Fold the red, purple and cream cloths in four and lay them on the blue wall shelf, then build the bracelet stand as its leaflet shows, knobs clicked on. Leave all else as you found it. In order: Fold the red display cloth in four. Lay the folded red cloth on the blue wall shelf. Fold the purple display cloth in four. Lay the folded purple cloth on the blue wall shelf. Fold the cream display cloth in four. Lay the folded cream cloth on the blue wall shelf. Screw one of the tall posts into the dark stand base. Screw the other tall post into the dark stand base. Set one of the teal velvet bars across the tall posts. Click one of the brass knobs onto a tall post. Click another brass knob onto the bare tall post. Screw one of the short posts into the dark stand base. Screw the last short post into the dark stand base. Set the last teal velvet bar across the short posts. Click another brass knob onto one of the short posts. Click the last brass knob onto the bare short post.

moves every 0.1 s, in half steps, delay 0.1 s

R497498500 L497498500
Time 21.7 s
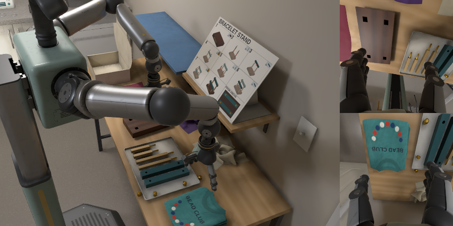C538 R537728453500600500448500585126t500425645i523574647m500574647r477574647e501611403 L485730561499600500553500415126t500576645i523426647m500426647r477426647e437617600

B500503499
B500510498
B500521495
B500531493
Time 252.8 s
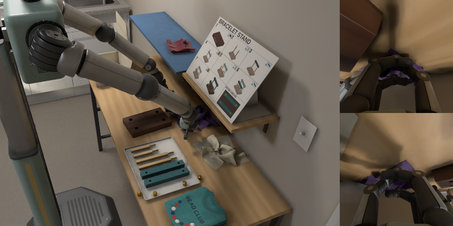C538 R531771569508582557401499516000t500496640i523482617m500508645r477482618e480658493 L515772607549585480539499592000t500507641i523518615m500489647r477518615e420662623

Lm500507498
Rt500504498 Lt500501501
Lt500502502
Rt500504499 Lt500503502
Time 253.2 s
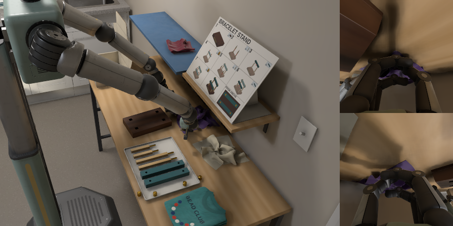C538 R531771569508582557401499516000t500496640i523482617m500508645r477482618e480658493 L515772607549585480539499592001t500509643i523518615m500490647r477518615e420662623

Rt500503499 Lt500502502
Lm500506498
Lm500507498
Rt500506496 Lm500509498
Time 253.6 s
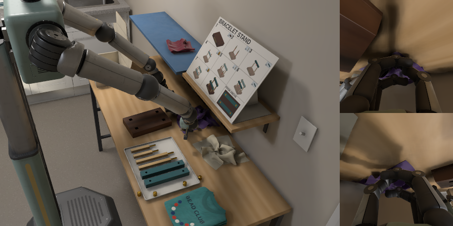C538 R531771569508582557401499516000t500495641i523482617m500508645r477482618e480658493 L515772607549585480539499592001t500511645i523518615m500492647r477518615e420662623

Rt500506495 Lm500510498
Rt500501498m500510502 Lm500511497
Rt500484500m500514501
Rt500484500m500514501
Rm500511500 Lt500497499
Rt500494499 Lt500496498
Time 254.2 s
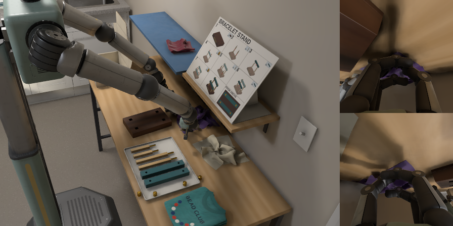C538 R531771569508582557401499516015t500487640i523482617m500520647r477482618e480658493 L515772607549585480539499592001t500513645i523518615m500494648r477518615e420662623

Rt500495501 Lt500495498
Rt500492504 Lt500497499
Rt500492504 Lt500498499
Lt500499500
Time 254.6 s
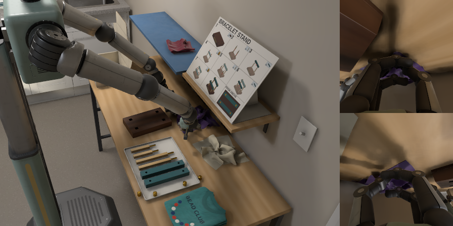C538 R531771569508582557401499516030t500478642i523482617m500526647r477482618e480658493 L515772607549585480539499592001t500512645i523518615m500494648r477518615e420662623

hold
hold
R496498499 Lt500497499
R493498499 Lt500496499
R492498500499502501500 Lt500494498
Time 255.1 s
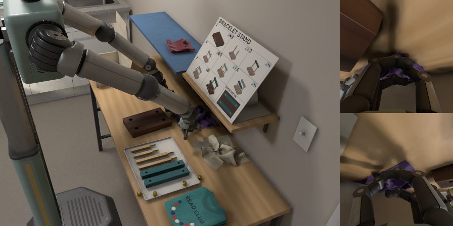C538 R531771569508582557401499516036t500472645i523482617m500526647r477482618e480658493 L515772607549585480539499592001t500513645i523518615m500494648r477518615e420662623

R489496500499506501500 Lt500493498
R484496502497506500500 Lt500496499
R483498501497508500500 Lt500498499
R486500500499508501500
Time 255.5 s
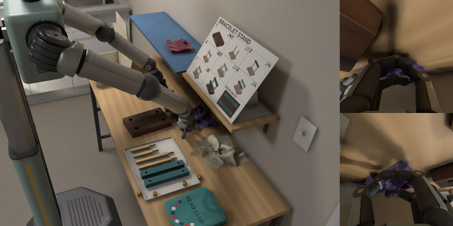C538 R529771569509583556402498519036t500472645i523482617m500526647r477482618e481656491 L515772607549585480539499592001t500512645i523518615m500494648r477518615e420662623

R489500500497508503500 Lt500499499
R493500499
R496500502499504501500
R497504500
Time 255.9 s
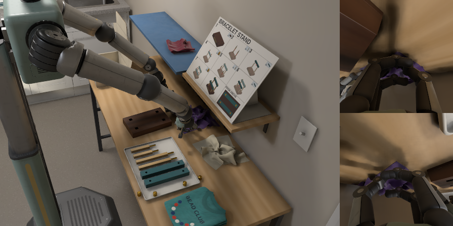C538 R527771569511584554403497524036t500472645i523482617m500526647r477482618e482656490 L515772607549585480539499592001t500513645i523518615m500495648r477518615e420662623

R497506500 Lt500498500
hold
R497502500
Lt500495499
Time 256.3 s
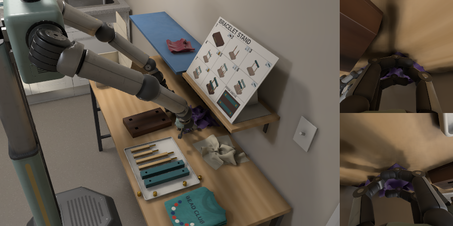C538 R527773569511584553403497525036t500472645i523482617m500526647r477482618e481657491 L515772607549585480539499592001t500514645i523518615m500495648r477518615e420662623

Lt500493499
Lt500492498
Lt500491497
Lt500490496
Lt500496498
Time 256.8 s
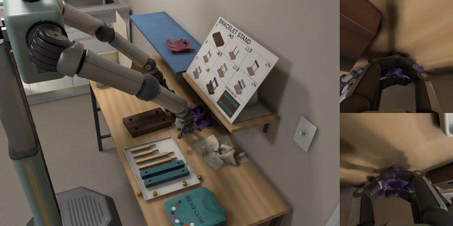C538 R527773569511584553403497525036t500472645i523482617m500526647r477482618e481657492 L515772607550585480539499592001t500512646i523518615m500494648r477518615e420662623

R499498499 Lt500498499
Lt500499499
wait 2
R499500499
hold
R497502500
hold
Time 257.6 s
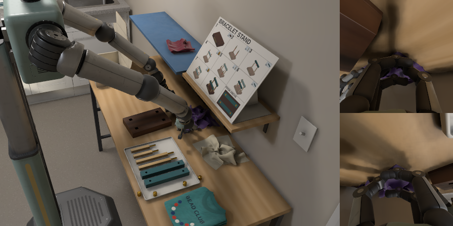C538 R527773569511584553403497525036t500472645i523482617m500526647r477482618e481657492 L515772607549585480539499592001t500513645i523518615m500495648r477518615e420662623

hold
R497502500t500500501
Rt500501501
R497504500
R497504500500500500500
R494504500t500498501
Rt500496500
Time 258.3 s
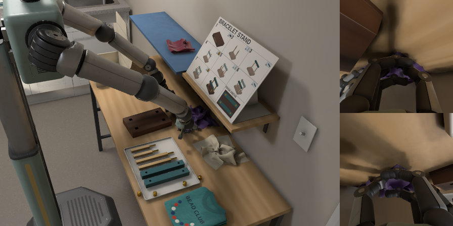C538 R528773569512584553403498526034t500474645i523482617m500526647r477482618e480658492 L515772607550585480539499592001t500513645i523518615m500495648r477518615e420662623

Rt500495500 Lt500496499
Rt500494500 Lt500494499
Rt500494501 Lt500492498
Lt500493498
R497504500500500500500 Lt500496498
R497504500499500499500t500497502 Lt500498499
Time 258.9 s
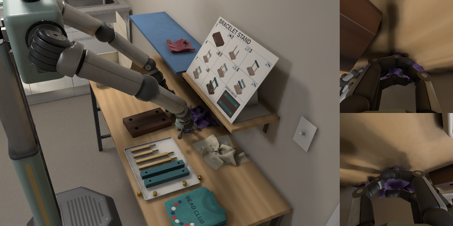C538 R527774569512584553403498526036t500472644i523482617m500526646r477482618e480658492 L515772607550585480539499592001t500512646i523518615m500494648r477518615e420662623

Rt500498502
Rt500499503 Lt500498499
Rt500500502m500501501
Rt500500502
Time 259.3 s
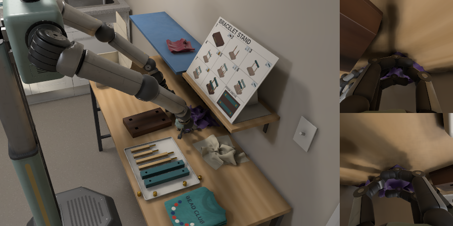C538 R528773570514584553403499526035t500473645i523482617m500526646r477482618e480658492 L515772607550585480539499592001t500513645i523518615m500495648r477518615e420662623

Rt500499500
Rt500502500m500491500
Rt500511499m500489502
Rt500523498
Rm500490502
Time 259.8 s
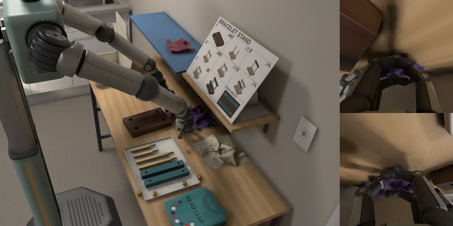C538 R528773570513584553403499526025t500478646i523482617m500521648r477482618e480657492 L515772607550585480539499592001t500514645i523518615m500495648r477518615e420662623

R498506496499502499500m500490502
R501508496499502499500m500488500 Lm500510497
Lm500511496
Lm500512496
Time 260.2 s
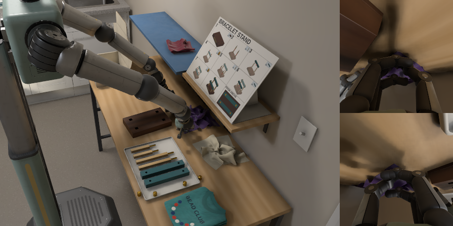C538 R527773570512584554403498526000t500496644i523482617m500513650r477482618e481657492 L515772607550585480539499592001t500514646i523518615m500495648r477518615e420662623

hold
hold
Lt500493498
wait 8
R503508494
L499500501
R503506494 L497496503
R501502493 L499492501
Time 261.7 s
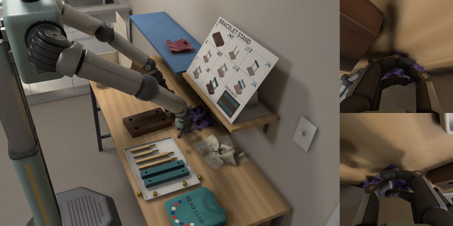C538 R527773570512584554403498526000t500496644i523482617m500511650r477482618e481657492 L515772607549585480539499592001t500515646i523518615m500496649r477518615e420662623

R501498493m500494499 L497488500m500512496
R498494496m500493499 L496484496
R497490497m500492499e503490506 L494482497
R496488499 L494482497
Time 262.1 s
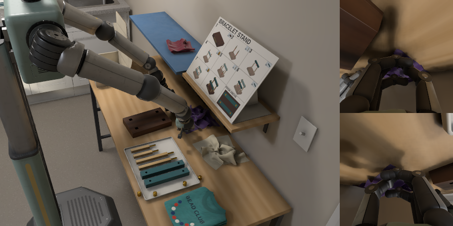C538 R528773570513584553404498526000t500496644i523482617m500509650r477482618e481656491 L515770607549585481539499592001t500515646i523518615m500497649r477518615e419661626

R496488499 L494484497
R497490497 L496488499
L497492500
R499496499
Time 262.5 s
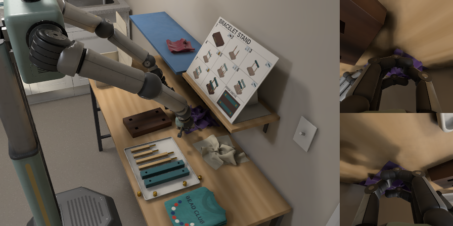C538 R527771570513584553403499526000t500494645i523482617m500507651r477482618e483654490 L514767607549585481539499592001t500515646i523518615m500497649r477518615e418659629

hold
hold
hold
R497496497500498500500
R498494496
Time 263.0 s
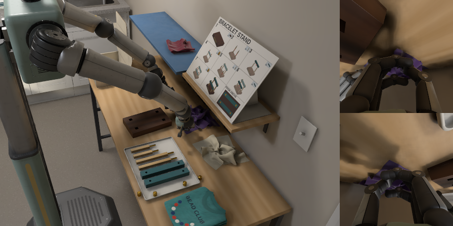C538 R527770570513584553403499526000t500494645i523482617m500507651r477482618e483654490 L514767607549585480539499592001t500515646i523518615m500497649r477518615e418659629

R501492496497494500500
R501490496496490499500
R503484497496488499500
R504482496494484500500
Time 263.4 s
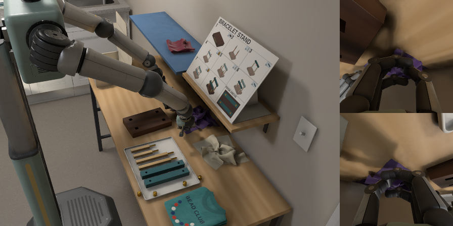C538 R528769569510585552402499521000t500494645i523482617m500507651r477482618e484652491 L514767607549585480539499592001t500515646i523518615m500497649r477518615e418659629

R503482494493482502500
R503480494494484500500
R503480494494484500500
R504482493493484499500
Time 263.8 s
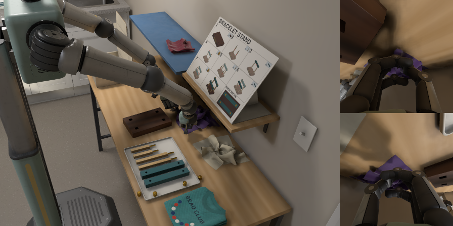C538 R529765568504587549400500508000t500494645i523482617m500507651r477482618e485649493 L514767607549585480539499592001t500515646i523518615m500497649r477518615e418659629

R504484496494486500500e493502519
R501488496494490500500e492508517
R497492497497492500500
R497492497
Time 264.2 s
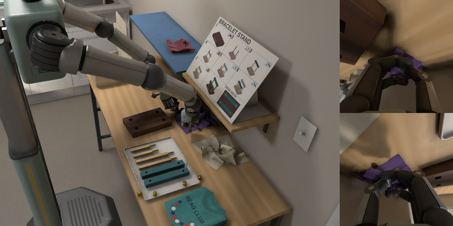C538 R530763567499589545400500499000t500494645i523482617m500507651r477482618e485647495 L514767607549585481539499592001t500515646i523518615m500497649r477518615e418659629

hold
hold
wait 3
R496498499
hold
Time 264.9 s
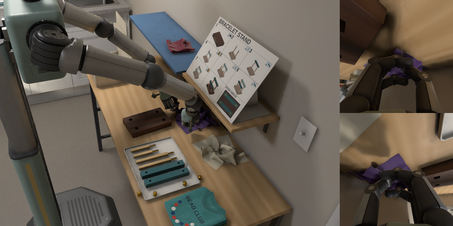C538 R530763567499589546400500498000t500494645i523482617m500507651r477482618e485647495 L514767607549585480539499592001t500515646i523518615m500497649r477518615e418659629

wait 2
Rt500499501i500504506m500499500r500504505
Rt500482506i500527525m500516503r500527525
Rt500456507i500570533m500542503r500571532
Rt500441501i500598515m500559497r500598515
Rt500446494i500586493m500551492r500586493
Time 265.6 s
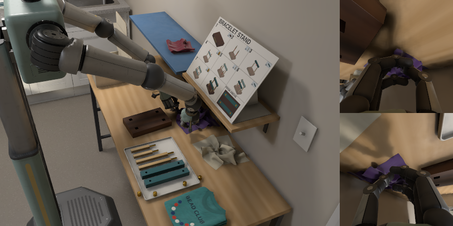C538 R530763567499589546400500498026t500478651i523508643m500523654r477508643e485647495 L514767607549585480539499592001t500515646i523518615m500497649r477518615e418659629

Rm500531492r500556479
Ri500521488r500526484
Ri500513491r500512491
Ri500510492r500506495
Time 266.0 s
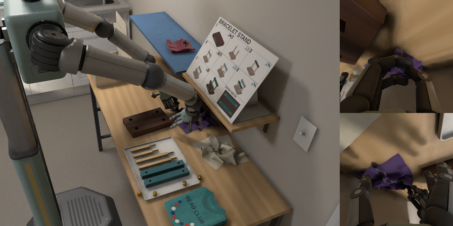C538 R530763567499589546400500498126t500428646i523592637m500572647r477596634e485647495 L514767607549585480539499592001t500515646i523518615m500497649r477518615e418659629

Ri500507494 Lt500491497m500497498
Rr500502498 Lm500495499
Ri500504496 Lm500497498
Ri500504496 Lm500502496
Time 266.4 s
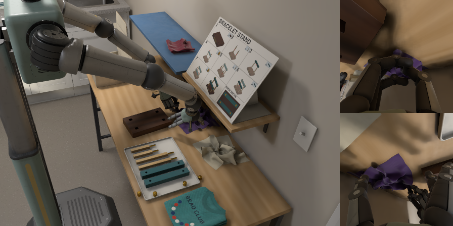C538 R530763567499589546400500498126t500425645i523600632m500574647r477602630e485647495 L514767607549585480539499592001t500512645i523518615m500493649r477518615e418659629

Ri500503497 Lm500505495
Lm500507495
hold
Ri500503498
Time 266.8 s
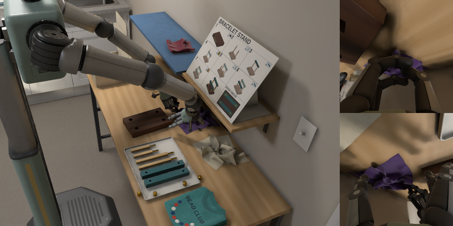C538 R530763567499589546400500498126t500424645i523599632m500574647r477602629e485647495 L514767607549585480539499592001t500509644i523518615m500490646r477518615e418659629

hold
Ri500503497
hold
hold
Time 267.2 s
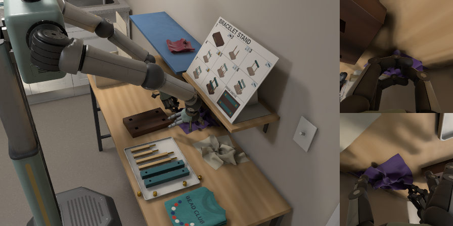C538 R530763567499589546400500498126t500424645i523602630m500574647r477602629e485647495 L514767607549585480539499592001t500509644i523518615m500490646r477518615e418659629

Rt500504500m500497500
Rt500507500m500493500
Rt500510500m500490500
Rt500510500m500490500
Rt500509500m500490500
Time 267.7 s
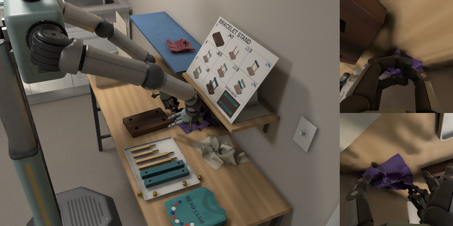C538 R530763567499589546400500498114t500433645i523602629m500565647r477602629e485647495 L514767607549585480539499592001t500509644i523518615m500490646r477518615e418659629

Rt500508500m500490500
Rt500506500m500489500
Rt500506500m500489500
Rt500507499m500489499
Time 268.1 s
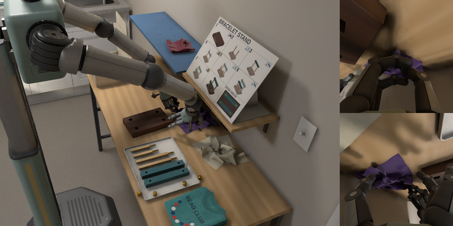C538 R530763567499589546400500498092t500442646i523602629m500552647r477602629e485647495 L514767607549585480539499592001t500509644i523518615m500490646r477518615e418659629

Rt500507499m500489499
Rt500508499m500489500
Rt500508500m500489501
Rt500509500m500488500
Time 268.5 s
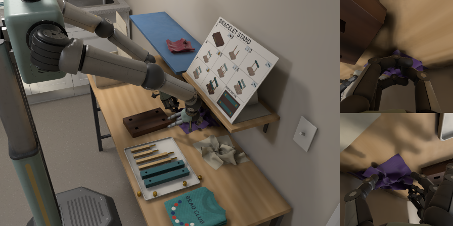C538 R530763567499589546400500498071t500449645i523602629m500539646r477602629e485647495 L514767607549585480539499592001t500509644i523518615m500490646r477518615e418659629

Rt500509500m500488500
Rt500509500m500489500
Rt500509500m500495500
Rt500510500m500496500
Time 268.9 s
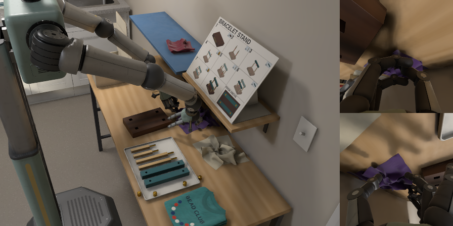C538 R530763567499589546400500498048t500459645i523602629m500525647r477602629e485647495 L514767607549585480539499592001t500509644i523518615m500490646r477518615e418659629

Rt500511500
Rt500512500
Rt500502500i500499501m500495499r500499501
Rt500505498i500496503m500490497r500496503
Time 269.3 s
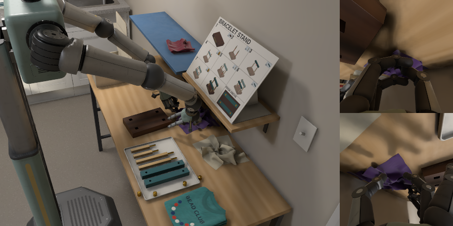C538 R530763567499589546400500498034t500471645i523602629m500523647r477602629e485647495 L514767607549585480539499592001t500509644i523518615m500490646r477518615e418659629

Rt500502500i500501500m500501500r500501500
Ri500501499m500501500r500501499
Rt500506499i500499501m500496499r500499501
Rt500502500i500501499m500503501r500501499
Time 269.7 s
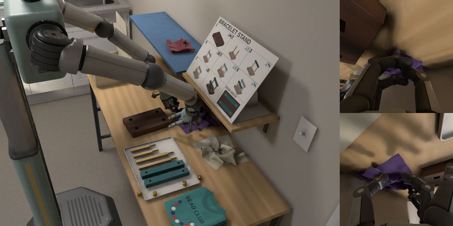C538 R530763567499589546400500498029t500473645i523602630m500520646r477602630e485647495 L514767607549585480539499592001t500509644i523518615m500490646r477518615e418659629

Rt500502500r500501499
hold
hold
hold
hold
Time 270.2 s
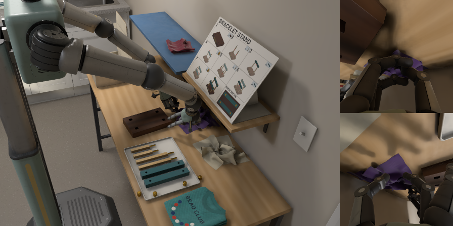C538 R530763567499589546400500498029t500475645i523602629m500522647r477603629e485647495 L514767607549585480539499592001t500509644i523518615m500490646r477518615e418659629

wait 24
R496498499
R496500499
R496504499
R496508499501500501500
R496510499501502501500
R497512500503502500500
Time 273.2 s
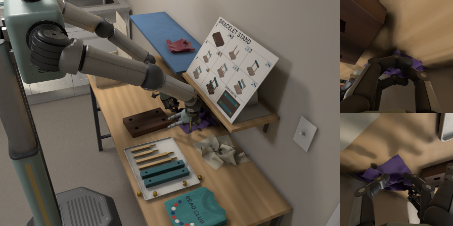C538 R530764567498589546400499498029t500475645i523602629m500522647r477603629e484649496 L514767607549585480539499592001t500509644i523518615m500490646r477518615e418659629

R497514500504502501500
R496514499
R497512500503502500500
R497514500
